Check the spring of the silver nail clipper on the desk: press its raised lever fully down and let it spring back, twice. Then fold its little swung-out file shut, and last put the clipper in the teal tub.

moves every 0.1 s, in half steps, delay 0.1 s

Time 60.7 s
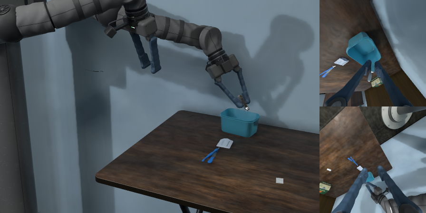C521 R493605602520594528436490576032e400566572 L571649640549583472586461534010e458573657

L500512500
L500526500
L500546500
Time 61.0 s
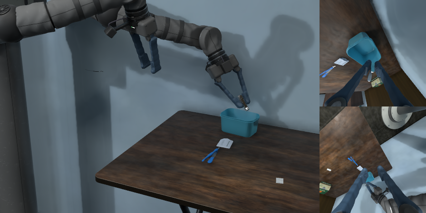C521 R493605602520594528436490576032e400566572 L571650640549583472586461533010e459574657

L502560500
L500568500
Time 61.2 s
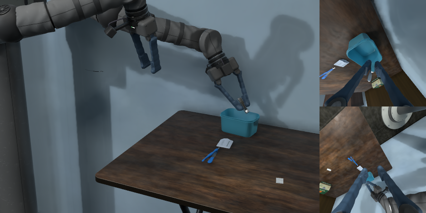C521 R493605602520594528436491576032e400566572 L571654640549583472586461533010e459576659

L500568500
L500558500
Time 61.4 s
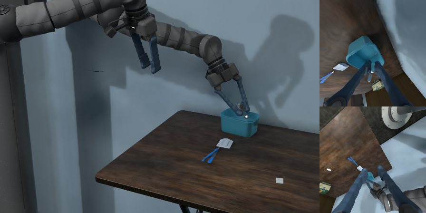C521 R493605602520594528436491576032e400566572 L571659640549583472586461533010e460579661

L500548500
L500534500
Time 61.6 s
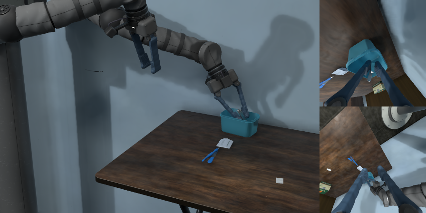C521 R493605602520594528436491576032e400566572 L571664640549583472586461533010e461582663

L500524500
hold
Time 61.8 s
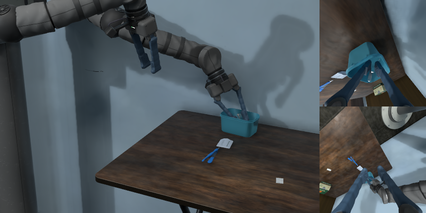C521 R493605602520594528436491576032e400566572 L571667640549583472586461533010e461583664

hold
hold
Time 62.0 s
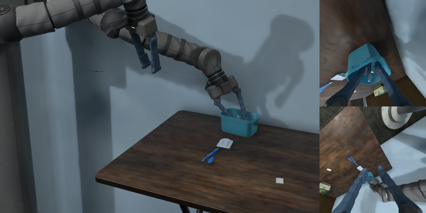C521 R493605602520594528436491576032e400566572 L571668640549583472586461533010e462584665

hold
L500500500500500500513
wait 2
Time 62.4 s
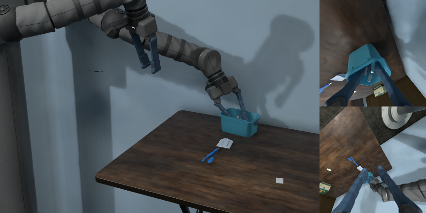C521 R493605602520594528436490576032e400566572 L571668640549583472586461533010e462584665

hold
hold
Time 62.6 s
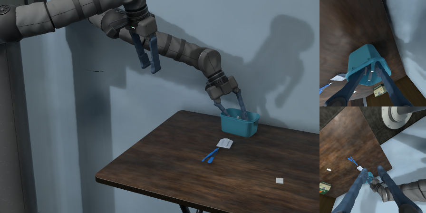C521 R493605602520594528436490576032e400566572 L571668640549583472586461533023e462584665

hold
L500498500
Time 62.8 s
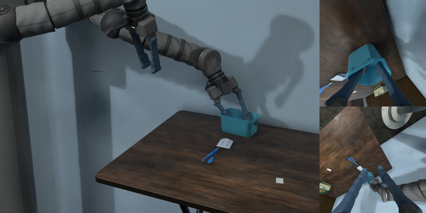C521 R493605602520594528436490576032e400566572 L571668640549583472586461533023e462584665

L500488500
L500474500
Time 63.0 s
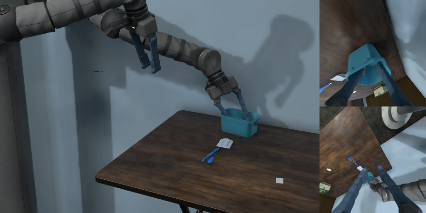C521 R493605602520594528436490576032e400566572 L571668640549583472586461533023e462583664

L500448500
L500424500500500500503
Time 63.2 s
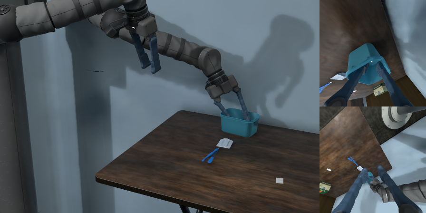C521 R493605602520594528436490576032e400566572 L571666640549583472586461533023e461582663

L500404500e489442463
L498396500500500502509
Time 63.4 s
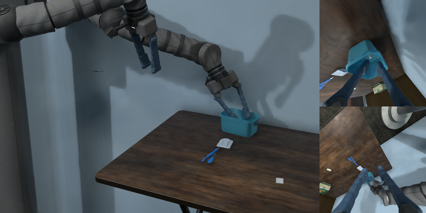C521 R493605602520594528436490576032e400566572 L571659640549582472586461534023e460578660

L500396500
L500400500502500500512
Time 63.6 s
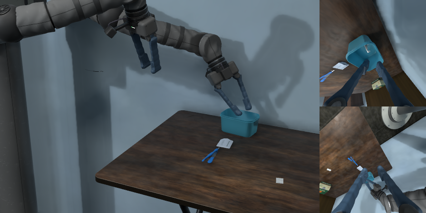C521 R493605602520594528436490576032e400566572 L571651640549582472586461534030e459572657

L500418500502500500500
L500440500
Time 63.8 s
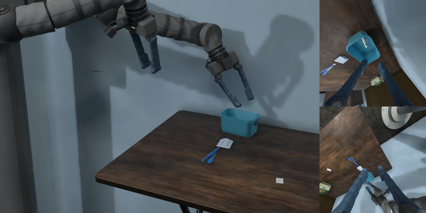C521 R493605602520594528436490576032e400566572 L571643640549583472586461534036e458569655

L500466502
hold
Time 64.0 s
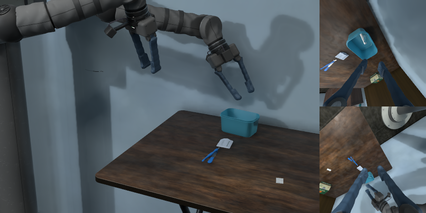C521 R493605602520594528436490576032e400566572 L571638640549583472586461533036e457567654

hold
hold
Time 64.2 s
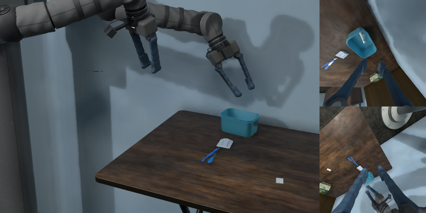C521 R493605602520594528436490576032e400566572 L571637640549583472586461533036e457566654

hold
hold
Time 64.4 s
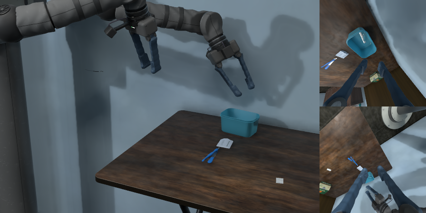C521 R493605602520594528436490576032e400566572 L571637640549583472586461533036e457566654

hold
hold
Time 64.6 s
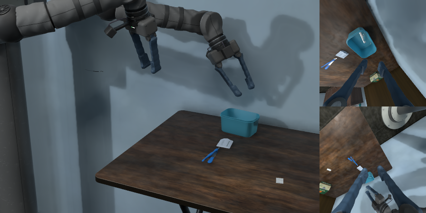C521 R493605602520594528436490576032e400566572 L571637640549583472586461533036e457566654

hold
hold
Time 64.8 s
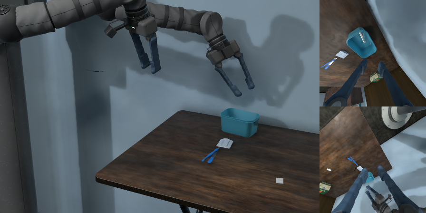C521 R493605602520594528436490576032e400566572 L571637640549583472586461533036e457566654

hold
hold
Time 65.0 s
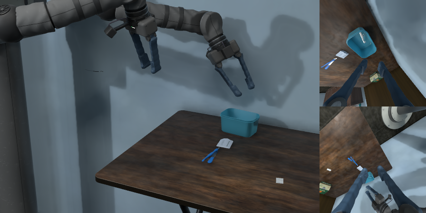C521 R493605602520594528436490576032e400566572 L571637640549583472586461533036e457566654

done
